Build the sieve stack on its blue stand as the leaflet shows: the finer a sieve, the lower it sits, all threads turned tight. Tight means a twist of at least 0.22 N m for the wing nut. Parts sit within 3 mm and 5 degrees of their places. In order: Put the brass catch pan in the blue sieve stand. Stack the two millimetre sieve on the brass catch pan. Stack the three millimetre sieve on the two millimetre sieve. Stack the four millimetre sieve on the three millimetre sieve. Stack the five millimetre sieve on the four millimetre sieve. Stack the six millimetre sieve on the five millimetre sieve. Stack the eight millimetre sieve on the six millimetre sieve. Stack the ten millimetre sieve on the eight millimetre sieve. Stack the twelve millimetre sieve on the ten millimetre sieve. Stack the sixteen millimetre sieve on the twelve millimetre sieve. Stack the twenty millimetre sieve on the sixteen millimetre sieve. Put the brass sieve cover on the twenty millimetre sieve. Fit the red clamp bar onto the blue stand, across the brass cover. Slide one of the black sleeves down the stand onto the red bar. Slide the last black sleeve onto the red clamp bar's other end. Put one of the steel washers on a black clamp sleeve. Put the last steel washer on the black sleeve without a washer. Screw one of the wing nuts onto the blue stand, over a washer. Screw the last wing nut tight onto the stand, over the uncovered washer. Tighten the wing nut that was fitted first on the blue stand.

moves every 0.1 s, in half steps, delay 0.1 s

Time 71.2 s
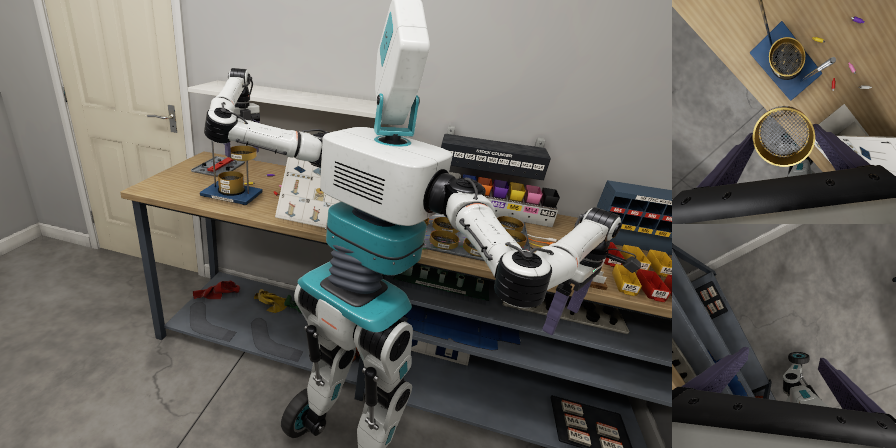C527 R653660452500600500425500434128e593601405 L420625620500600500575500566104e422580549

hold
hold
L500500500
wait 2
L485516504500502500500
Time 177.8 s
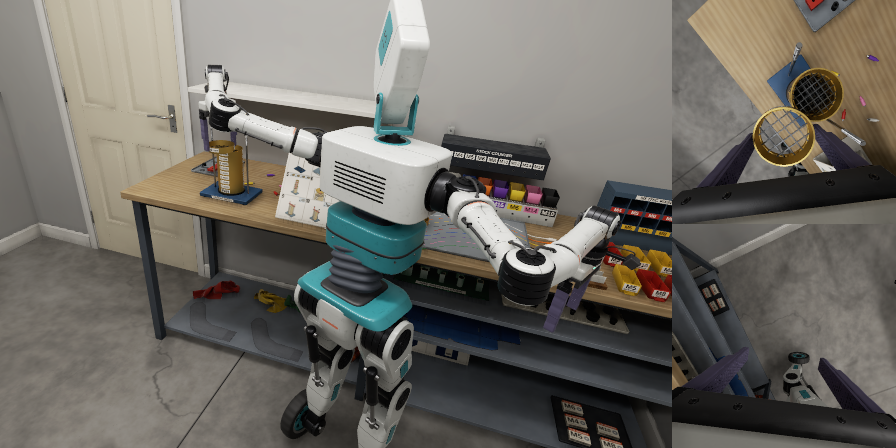C527 R653660454500600500426500433128e596600406 L396625637501600500570499572104e421577569

L516502581
L519504565
L515508549
L510516530
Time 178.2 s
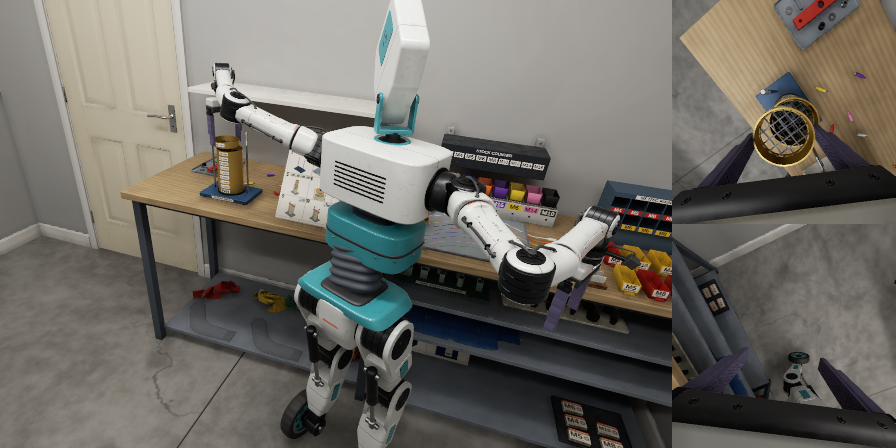C527 R653660454500600500426500433128e596600406 L398626654500600499569501572104e425575586

L506522515
L503524507
L502520502
L500512500
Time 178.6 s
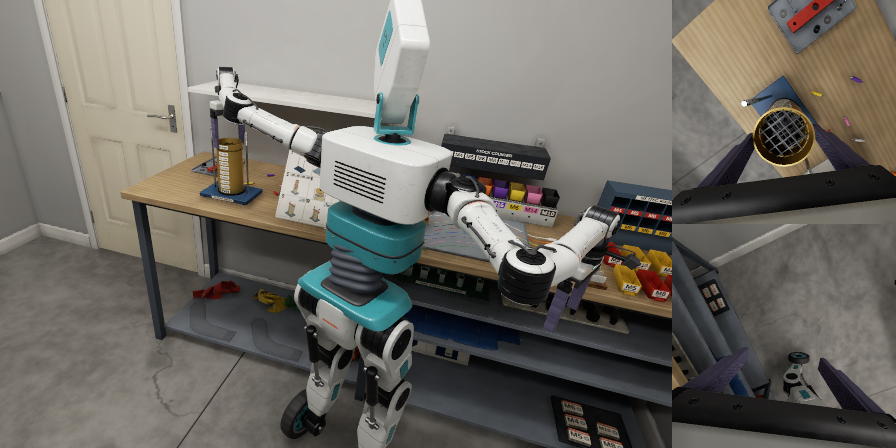C527 R653660454500600500426500433128e596600406 L399631659500600500569500572104e425577589

hold
hold
L500504500500500500513
hold
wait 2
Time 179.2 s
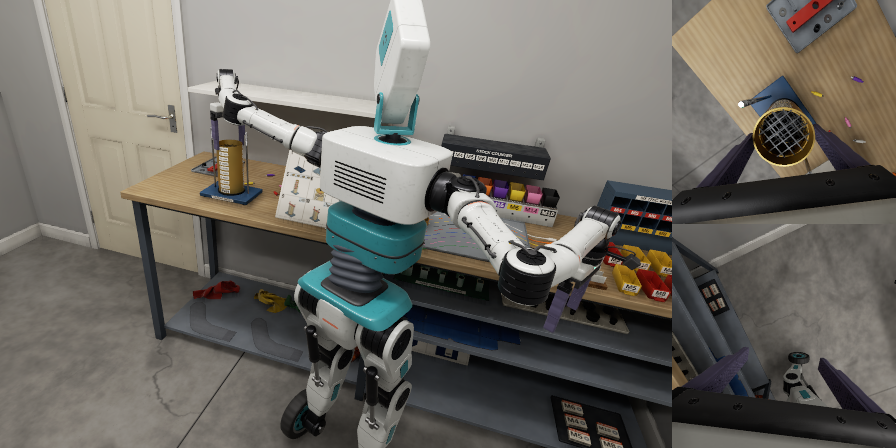C527 R653660454500600500426500433128e596600406 L399632659499600500569500572104e425577589

hold
hold
L500494498
L500478498
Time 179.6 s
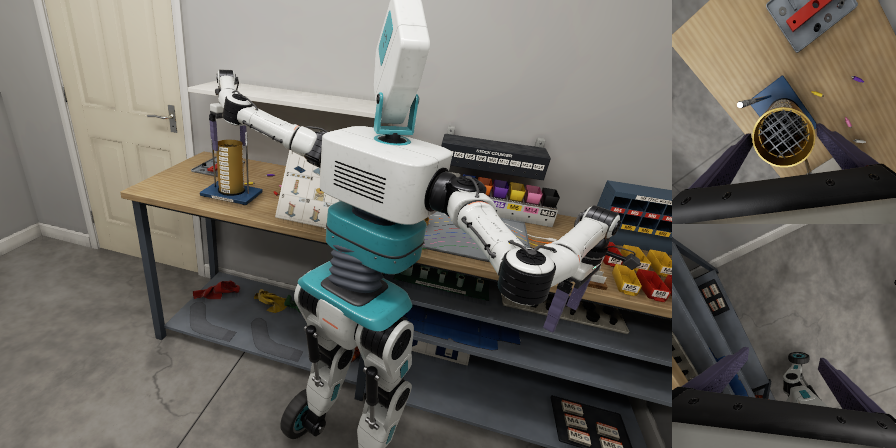C527 R653660454500600500426500433128e596600406 L400632659500600500569500572117e425577589

L497462493
L489466466
L482478433
L480488404
